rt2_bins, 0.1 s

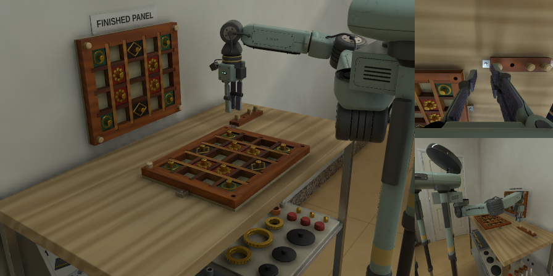R 721 -187 79, 0 1 -100, -1 -100 -1, 29. Base. Camera -95 995 548, 57 -73 -38, -79 -61 -3

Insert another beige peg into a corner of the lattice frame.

0 129 121 125 128 128 128 194 128 128 128
